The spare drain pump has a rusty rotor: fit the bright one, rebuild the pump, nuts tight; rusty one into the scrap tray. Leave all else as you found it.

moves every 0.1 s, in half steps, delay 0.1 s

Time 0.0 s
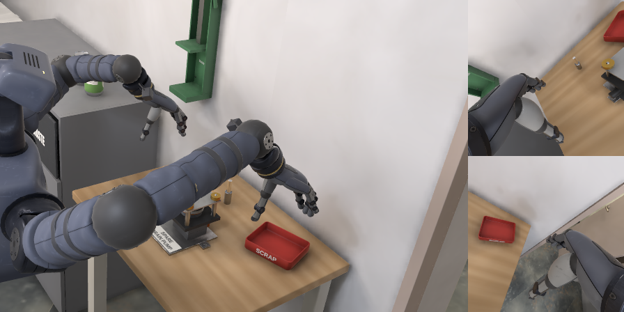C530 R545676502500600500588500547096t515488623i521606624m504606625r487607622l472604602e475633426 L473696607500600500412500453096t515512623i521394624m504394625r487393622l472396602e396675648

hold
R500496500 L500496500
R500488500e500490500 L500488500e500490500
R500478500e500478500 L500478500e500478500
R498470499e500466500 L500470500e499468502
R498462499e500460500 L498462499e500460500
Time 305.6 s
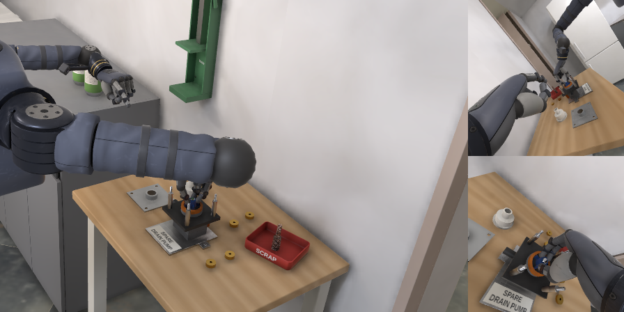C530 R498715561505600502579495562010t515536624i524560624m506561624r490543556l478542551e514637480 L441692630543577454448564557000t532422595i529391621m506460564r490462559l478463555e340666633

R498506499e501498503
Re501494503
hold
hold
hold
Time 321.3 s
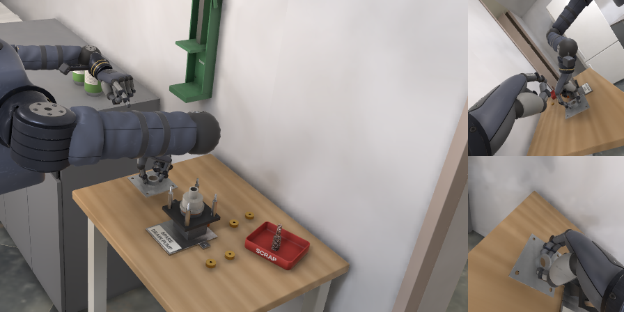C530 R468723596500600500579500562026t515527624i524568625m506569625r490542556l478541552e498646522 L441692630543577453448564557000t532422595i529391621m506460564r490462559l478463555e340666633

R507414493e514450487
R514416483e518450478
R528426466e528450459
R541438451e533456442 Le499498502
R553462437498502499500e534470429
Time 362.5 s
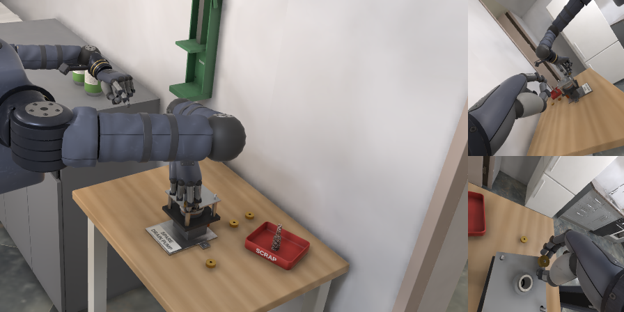C530 R496709548500600500526500403027t514526624i523568625m506568626r490540566l479539560e510637502 L440692630543577454448564557000t532422595i529391621m506460564r490462559l478463555e340665633

R498498499500510500500t500505500i500496500m500494499e499486504
R499498502500520500500t500501500i501500500m500498499e498484506
R500500500500552500500t501508498i500497499m500495498r500500499l500500499e499480504
R500500500500588500500t502516495i499493498m500491496r500500497l500500497
R502500501500604500500t503521492i498490497m500489495e507516476
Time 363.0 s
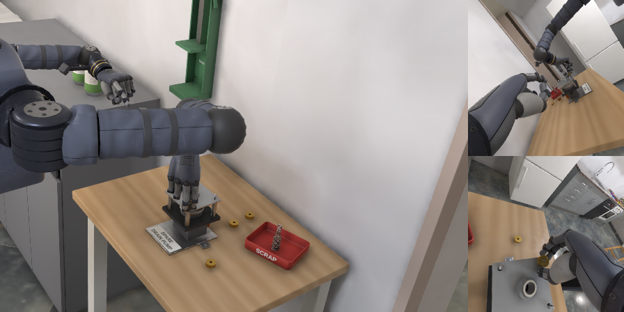C530 R496709548500600500496500400019t515530624i524565625m506564626r490540566l479539559e510633503 L440692630543577454448564557000t532422595i529391621m506460564r490462559l478463555e340665633

R503500499502606501500t502517494i498492497m499491496r500500497l501500497
R501500498500604500500t502517494i498490497m499490496r500500497l501501498e512510450
R501498498500604500500t502518494l501501498
R500498500500604500500r500500497l500500498
R498498499502606501500l500500498
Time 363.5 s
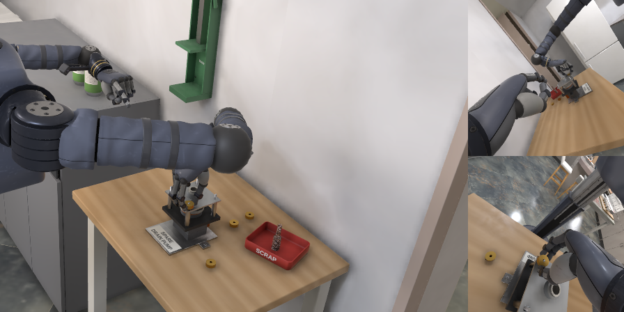C530 R497709548500600499409500458017t515531624i523564625m506562625r491540561l479540555e513638488 L441692630543577454448564557000t532422595i529391621m506460564r490462559l478463555e340665633

R498498499503606499500r499500497l500500498
R498498499500604500500e501500406
R498498499500604500500r500501498l500501498
R497498501500604500500e492488409
R497498501502598501500
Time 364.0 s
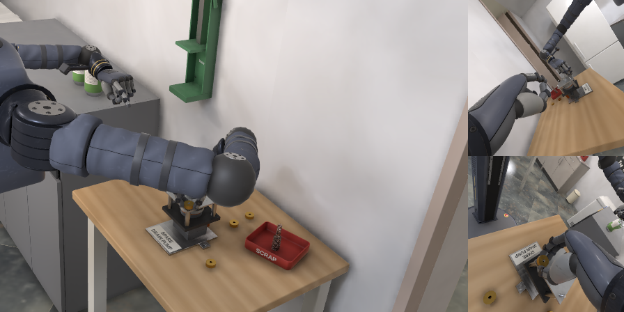C530 R497709548500600499411501545017t515531624i523564625m506562625r490541558l479541552e514639468 L441692630543577454448564557000t532422595i529391621m506460564r490462559l478463555e340665633

R497498501503590499500t502520493m500492497r499501499l500501499e488478436
R497498501501580498500
R498498503500568500500
R498498503500560500500r500502499e497478483
R496498502501556498500e498476489
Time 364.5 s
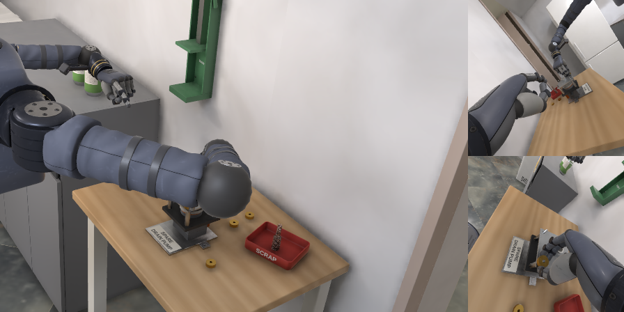C530 R497709547500600499472501596017t514530624i523563625m506562625r490542556l478542551e511632451 L441692630543577454448563557000t532422595i529391621m506460564r490462559l478463555e340665633

R496498502500556500500
R496498502500556500500
R498498503501558498500
R498498503499564497500
R498498503498576499500e506530526
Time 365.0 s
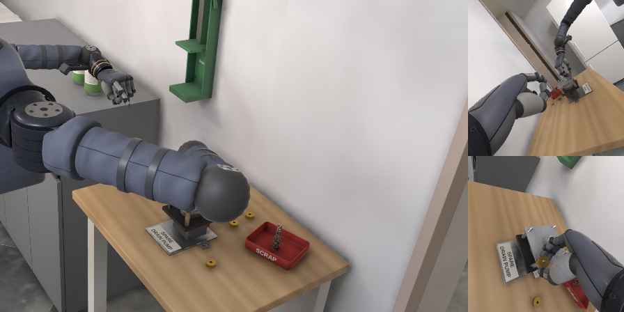C530 R496709547499600500527500596017t513531624i523563625m506562625r490543556l478542551e510636450 L441692630543577454447563557000t532422595i529391621m506460564r490462559l478463555e340665633

R498498506498588499500
R498498506499598497500e517532575
R499498504499604497500
R499498504499606497500t505520493e510534609
R501498506498606499500
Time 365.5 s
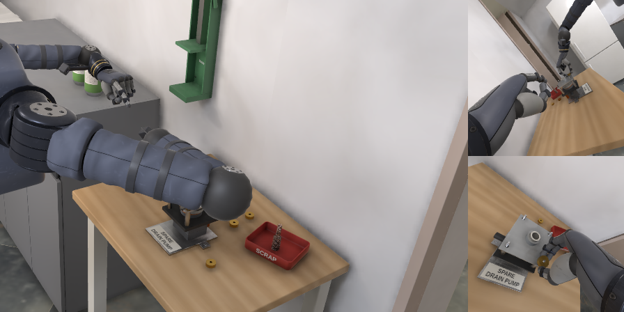C530 R496709547499600501593501537017t513531624i523563625m506562625r490543556l478542551e513644469 L441692630543577454447563557000t532422595i529391621m506460564r490462559l478463555e340665633

R501498506498606499500e494526610
R499498504497606498500e494492610
R501498506497606498500e493462605
R501498506497600498500e491452586
R501496506498562499500e493468549
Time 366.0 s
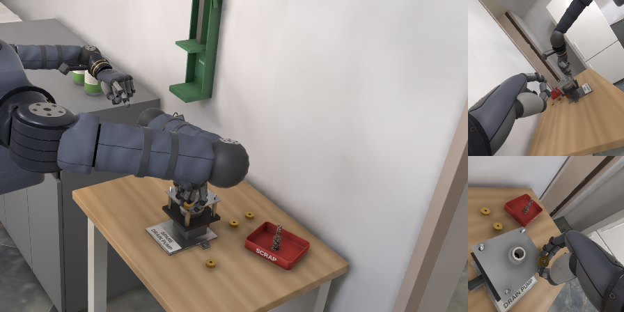C530 R496709547500600501583500444017t514531624i523564625m506562625r490543556l478542551e512641494 L440692630543577454448564557000t532422595i529391621m506460564r490462559l478463555e340666633

R502496504498522499500
hold
hold
R502498504498488499500t504514496i499493498m500493497e501478506
R502498504498472499500t501505499i500497499m500498499e503460502
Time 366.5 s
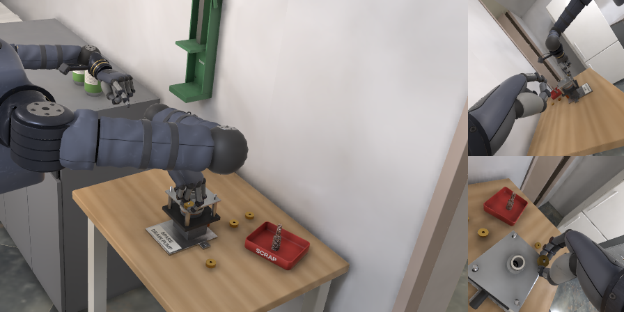C530 R496709547500600500579500438017t515531624i523564625m506563625r490543556l478542551e511638497 L440692630543577454448564557000t532422595i529391621m506460564r490462559l478463555e340665633

R503498502500440500500t499499500i500501500m500501500
R505498503500410500500t499498500i500502500m500502500e510462461
R503498502498396499500t499497500i500503500m500503500
R502498501498394499500
R500500500500394500500i500501500m500502500
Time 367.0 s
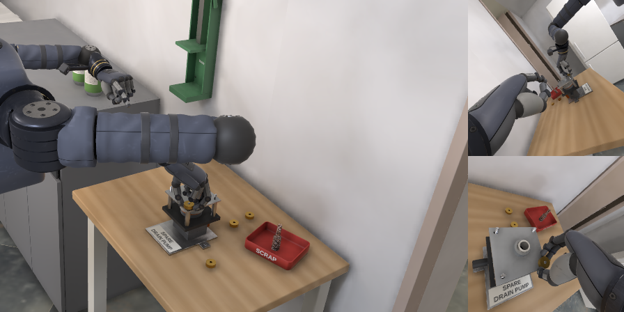C530 R496709548500600500599500513025t514528624i523568625m506566625r490543556l478542551e514629484 L440692630543577454448564557000t532422595i529391621m506460564r490462559l478463555e340665633

R499500497500394500500i500499500m500501500
R499500497501394498500
R501500498501394498500t500499500m500501500r500499501l500500501
R503500499500396500500t501499500i500501500r500498504l500498504
R503500499500402500500r500499503l500499503e488450465
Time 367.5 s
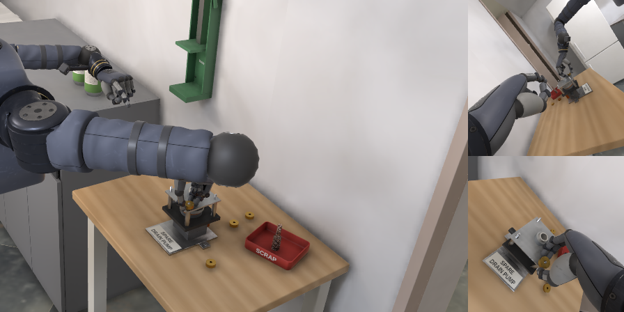C530 R496709548500600499552501586026t514527624i523567625m506568625r490543556l478542551e513625462 L441692630543577454448564557000t532422595i529391621m506460564r490462559l478463555e340665633

R503498502502426501500t501499500r500497504l501497503
R503498502502454501500r500499505l501498503
R502500501502468501500
R500500500500472500500r500501503e497470522
R502500501500472500500m501502500r500500502l500500502e498486513
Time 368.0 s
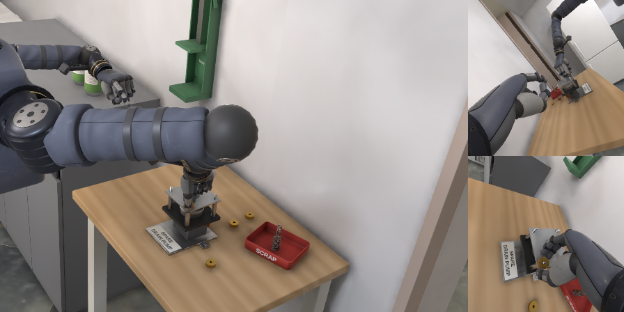C530 R496709548500600500497500600027t515526624i523568625m506567625r490541564l479538556e511611462 L440692630543577454448564557000t532422595i529391621m506460564r490462559l478463555e340665633

R500502500500470500500e500496507
R502500501500470500500e502506501
R502500501498466499500l500501501
R499502502498460499500m500503501e508568467
R498502499500454500500
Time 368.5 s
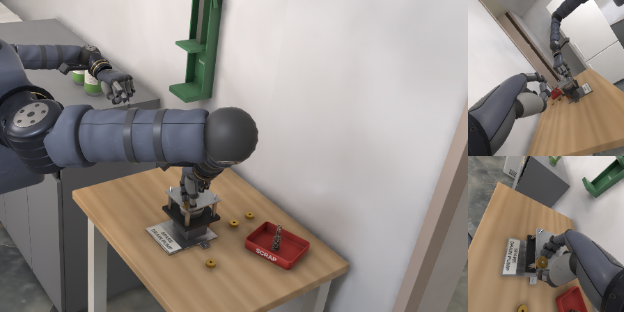C530 R496709548501600500470501595028t515525624i523568625m507568625r490540565l478539558e511614461 L440692630543577454448564557000t532422595i529391621m506460564r490462559l478463555e340665633

R501500498500454500500m500501500e504568483
R500500500500448500500m500499500
R500502500500428500500r500500501l501500501
R499500502500406500500
R500500500500396500500
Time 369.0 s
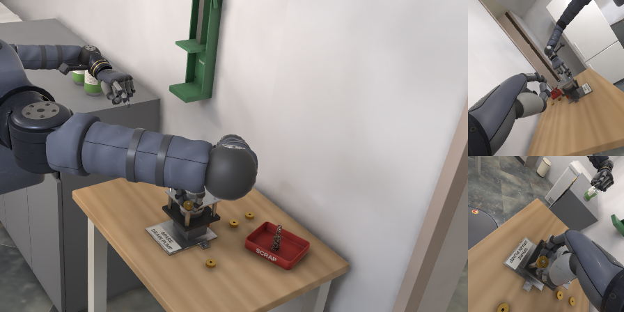C530 R496709548500600500417500556028t515525624i523568625m507569626r490540566l479539559e514632464 L440692630543577454448564557000t532422595i529391621m506460564r490462559l478463555e340665633

R500500500500394500500
R500500500500394500500e501508593
R500500500498392499500
R500500500499392497500e491498594
R500502500499394497500e487484586
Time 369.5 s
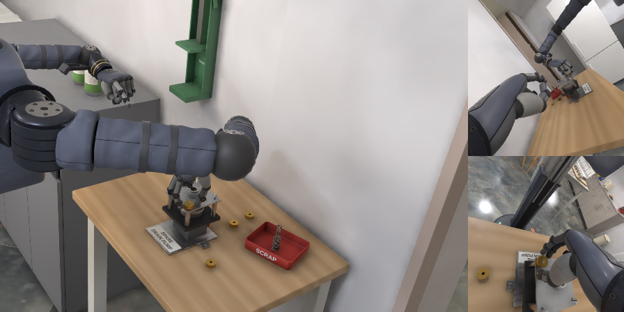C530 R496709548499600501408500460028t515525624i523568625m507569626r490540566l479539560e513635488 L440692630543577454448564557000t532422595i529391621m506460564r490462559l478463555e340665633

R503500499499394497500e484476579
R501500498499394497500
R501500498499394497500e485480550
R501500498499402497500
R500498500498434499500
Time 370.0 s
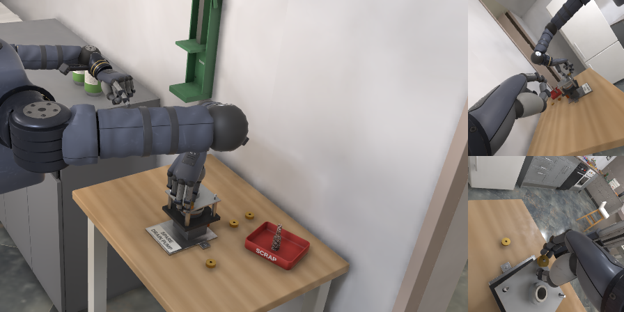C530 R496709548500600501474501404028t515525624i523568625m507569626r490540566l479539560e510631502 L440692630543577453448564557000t532422595i529391621m506460564r490462559l478463555e340665633

R500498500498466499500
R502500501500480500500
R501502498500482500500
R500500500500482500500
R500500500500480500500
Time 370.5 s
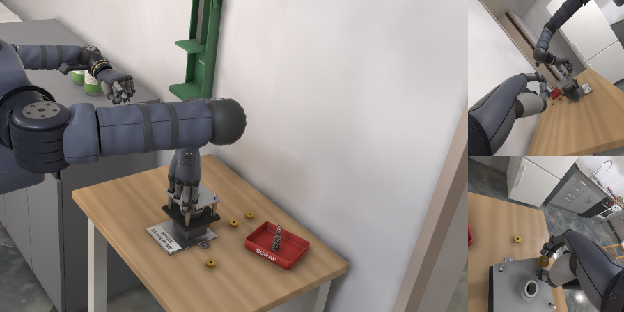C530 R496709548500600500505500400028t515525624i523568625m507569626r490540566l479539560e509629505 L441692630543577454448564557000t532422595i529391621m506460564r490462559l478463555e340665633

R498500499500480500500
R498500499500482500500
R497500501500480500500e501510498
R492502502500478500500e506576477 Le500500500
R497500498501486498500e506608463
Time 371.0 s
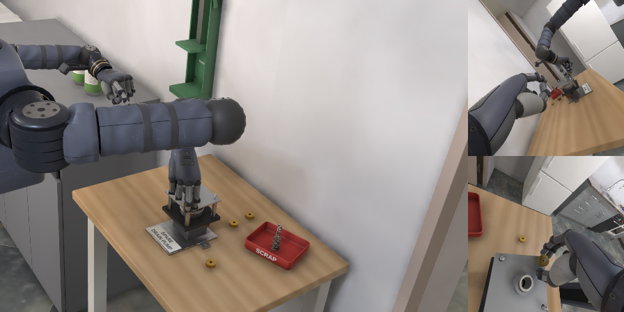C530 R496709548500600500525500403028t515525624i523568625m507569626r490540566l479539560e509629505 L440692630543577454448564557000t532422595i529391621m506460564r490462559l478463555e340665633

R503500495i500499500
Re499520494
R500500500
hold
Rt500504500i500495500m500494500e502486501
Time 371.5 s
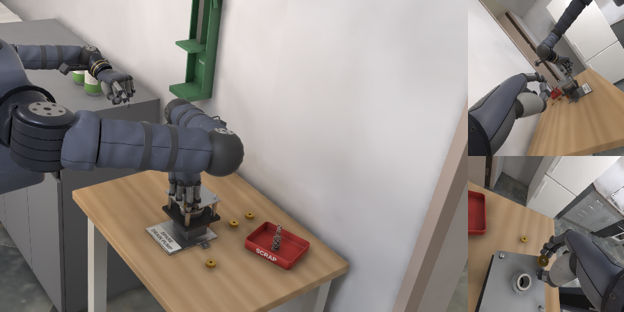C530 R496709548500600500528500404028t515525624i524568625m507569626r490540566l479539560e510644500 L440692630543577453448564557000t532422595i529391621m506460564r490462559l478463555e340665633

R503500499500502500500e501462513
R506500502500506500500i500495500m500494499e501452513
R503498502500512500500t500503501i500501500m500499500e500470507
R502500501500532500500t501504499i500498499m500497499e499472509
R502500501500568500500t502514496i499492498m499491497r500500498l500500498e499472509
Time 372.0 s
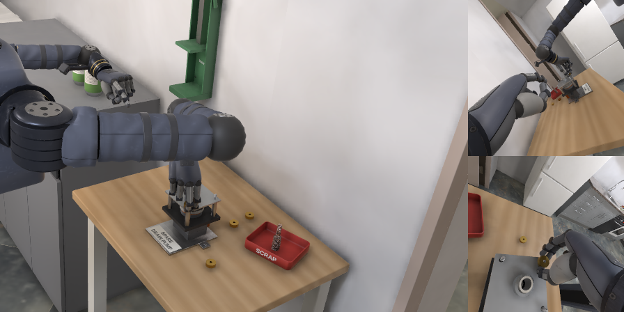C530 R496709548501600500516500401021t515529625i524565625m507565626r490540566l479539560e510635503 L440692630543577454448564557000t532422595i529391621m506460564r490462559l478463555e340666633

R502500501500596500500t503524491i498487496m499486494r500500497
R500500500502608501500t503525490i498487496m499484493l501500497e509516472
R500498500502608501500t503525490i498486495m499482492r500500497
R499498502502608501500t501518494i498490497m499486494r500500497l501501497e514512449
R499498502502608501500t501516495m499487495
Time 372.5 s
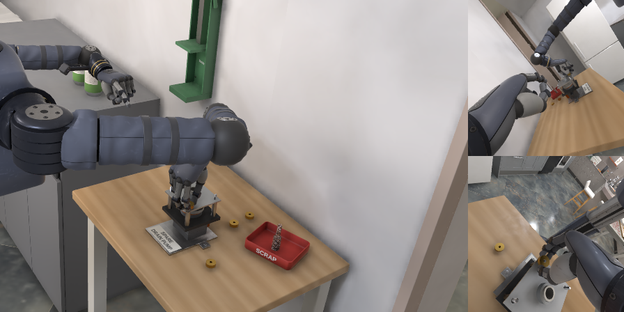C530 R497709548501600500427500432017t516532624i524563625m506563626r490540562l479539556e512636494 L441692630543577454448563557000t532422595i529391621m506460564r490462559l478463555e340666633

R499498502502606501500t500518494i498490497r500500497l500500498
R499498502502606501500t500519493m500487494l500500498
R501500503502606501500t500521492i499489496m500486494r500501497l500500498
R499498504501606498500l500501498e499494402
R499498504501608498500
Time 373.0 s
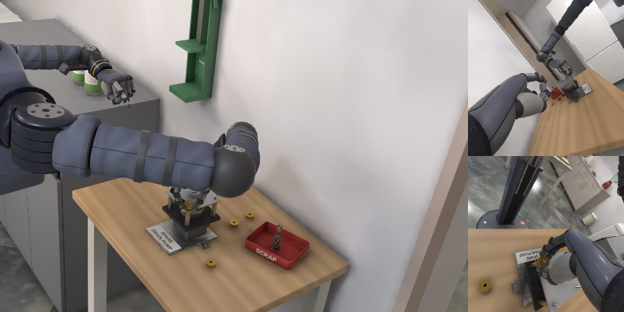C530 R496709547500600499403501526017t516531624i524562625m506563626r490541558l479540553e514638471 L440692630543577454448564557000t532422595i529391621m506460564r490462559l478463555e340666633

R501498503503604499500t500522492i498490497r499501498l500501499
R501498503503594499500e488478426
R502498504501586498500
R502498504501574498500r500502499l500501499
R502498504501562498500t500521492i498491497m499488495
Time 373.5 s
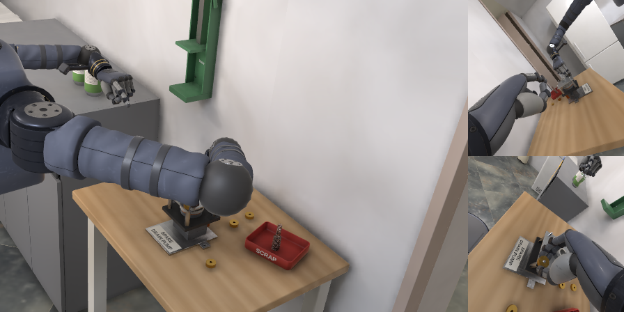C530 R496709547500600499451501587017t516530624i524561625m506562625r490542556l478541551e512634455 L440692630543577454448564557000t532422595i529391621m506460564r490462559l478463555e340665633

R502498504501558498500e496478488
R501498503501556498500t500520493i498492497m500489495
R501498503501556498500
R501498503501558498500
R502498501499560497500t501522493i499493498
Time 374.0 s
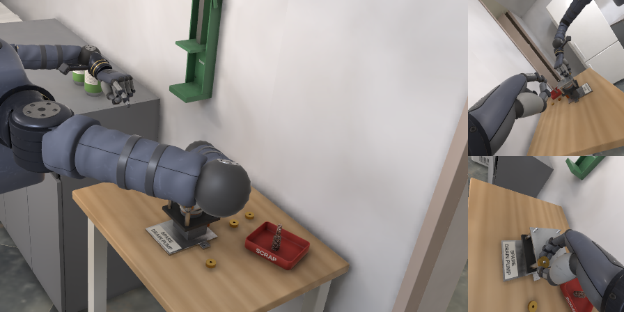C530 R496709547499600500510500599017t514529624i523561625m507562625r490543556l478542551e511633450 L440692630543577454448564557000t532422595i529391621m506460564r490462559l478463555e340665633

R502498501498568499500e504524515
R501498503500584500500t502520494i499494499m499489496
R501498503500596500500t501516495i499495498m499490496
R503498502500604500500t502517495e514532585
R502500501498608499500t503518494i499495498
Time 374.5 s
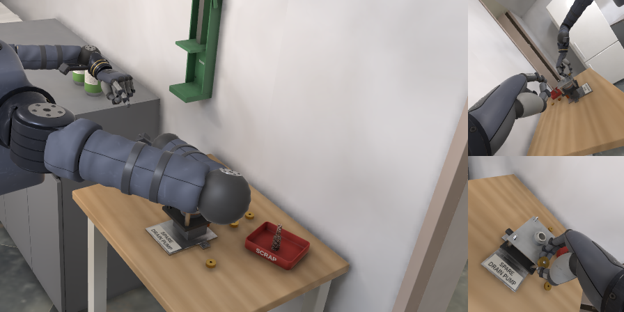C530 R496709548499600500572501569017t514529624i524561625m507563626r490543556l478542551e512640456 L440692630543577454448564557000t532422595i529391621m506460564r490462559l478463555e340666633

R502500501498608499500t503519494e504534610
R500500500498608499500t505520494m498489495e497532607
R500500500497608501500e494506608
R498500499497592501500t509519494m499487495e495482589
R499498497496550499500
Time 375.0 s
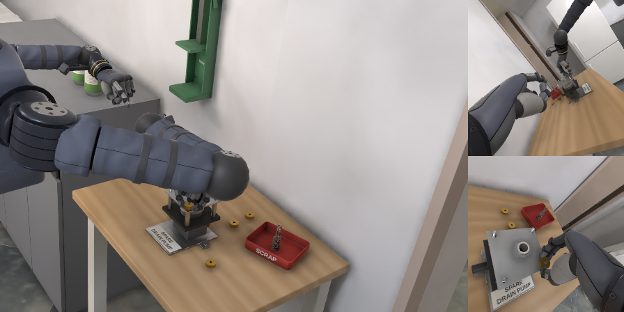C530 R496709548500600501597501477016t508531623i524560624m506564626r490543556l478542551e513647484 L440692630543577454448564557000t532422595i529391621m506460564r490462559l478463555e340665633

R499498497497516501500t512518495
hold
hold
R501500503500530500500t505517494m499489495e499478526
R501500503500558500500e497466544
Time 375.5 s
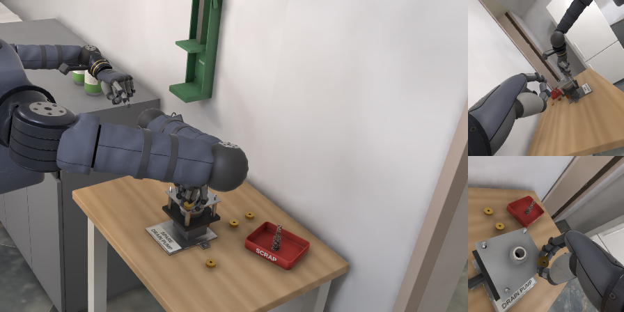C530 R496709547500600501590500456017t515530624i524561625m506562626r490543556l478542551e512644492 L441692629543577454448563557000t532422595i529391621m506460564r490462559l478463555e340665633

R501498503498542499500
R501498503499516502500t505518494i498493498
Rt506520493i498492497m500487494
Ri498491497m500486494
R500500500500504500500t506521493e499492504
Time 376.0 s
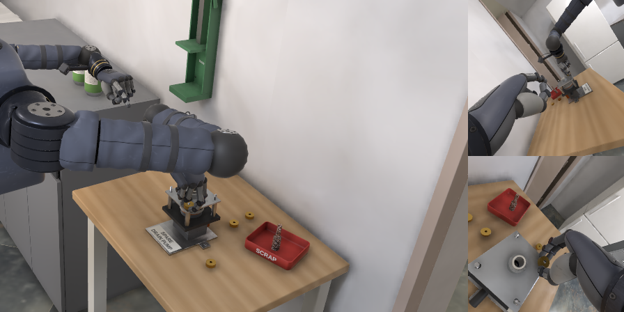C530 R496709548500600500579500439016t514531624i524561625m506563626r490543556l478542551e511642495 L441692630543577454448564557000t532422595i529391621m506460564r490462559l478463555e340665633

R500500500500530500500e497478518
R499498502500554500500
R499500502500542500500
R500500500t508519494i498492498e498512503
Rt508518494i498493498m500487494e499512497
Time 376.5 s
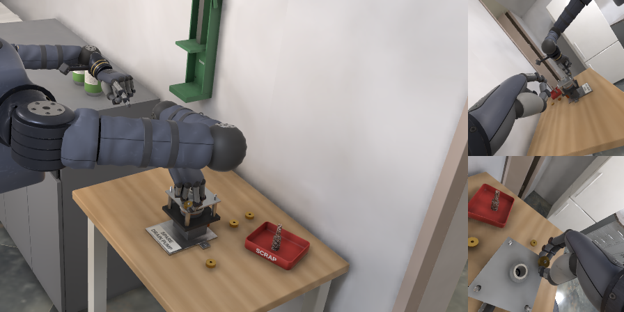C530 R497709548500600500560500420016t513531624i524561625m506563626r490543556l478542551e511641499 L441692630543577454448564557000t532422595i529391621m506460564r490462559l478463555e340665633

hold
Rt508517495i498494498m500488495
Rt506512496i499495498m500491496
Rt502504499i500498500m500497499
Rt500499500i500501500m500501500
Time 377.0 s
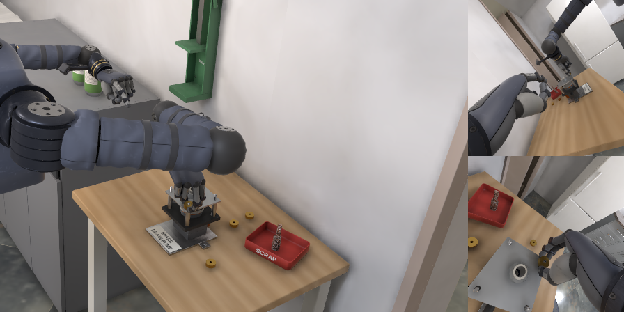C530 R497709548500600500560500420019t513529624i525562625m506565626r490543556l478542551e511642498 L440692630543577454448564557000t532422595i529391621m506460564r490462559l478463555e340665633

Rt500498500i500502500m500502500
Rt500497500i500503500m500503500
Rt500496500i500504500m500504500
Rt501494500i499508500m500507499r500498504l500498504
Rm500505499l500499503
Ri499504500m500502499r500498507l501498506
Rr500500504
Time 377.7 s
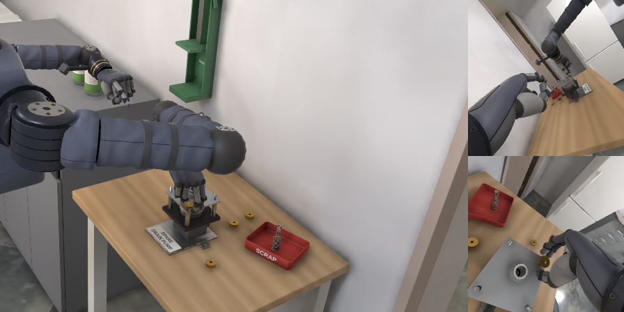C530 R497709548500600500560500420033t514524624i524570625m506572625r490542559l478541553e511642498 L440692630543577454448564557000t532422595i529391621m506460564r490462559l478463555e340665633

Rr500500504l500500503
R500500500500490500500r500500502l500500502e502482501
R500500500500476500500r500500502l500500502e502460508
R500498500500462500500e502450504
R498498499500450500500r500499501e502456497 Le499504497
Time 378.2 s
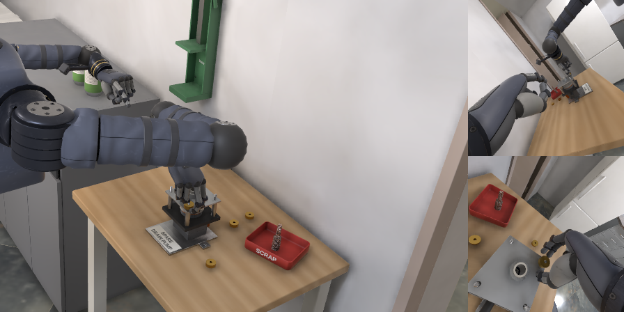C530 R497709548500600500566500425034t514522624i523571625m506572625r490541564l478540558e511638499 L441692630543577454448564557000t532422595i529391621m506460564r490462559l478463555e340665633

R500500500500428500500r500499501
R501502498500406500500
R501498498500396500500r500500501
R499498497500396500500l501499501
R499500497500396500500e507470415
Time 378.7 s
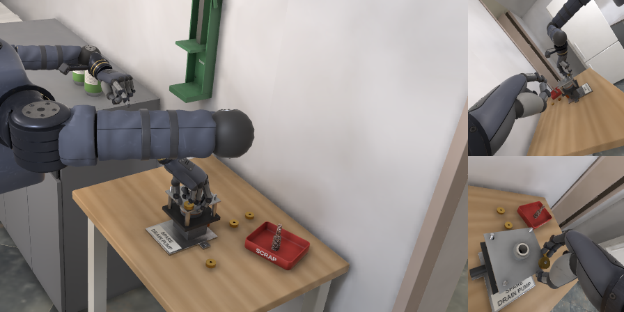C530 R497709548500600500600500499034t515522624i523571625m506572625r490540566l478540559e514627486 L440692630543577453448564557000t532422595i529391621m506460564r490462559l478463555e340666633

R498500499500396500500e503486400
R500498500500396500500e498510380
R501500498502396501500
R501500498502396501500e486478418
R501500498502402501500
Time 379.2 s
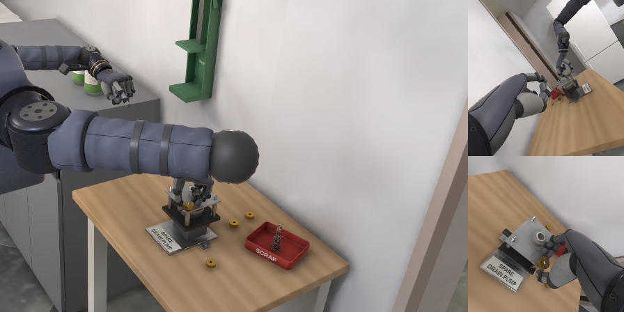C530 R496709548500600499555501583034t515522624i523571625m506572625r490540566l479539560e513624460 L441692630543577454448564557000t532422595i529391621m506460564r490462559l478463555e340666633

R503498502503440499500
hold
hold
hold
hold
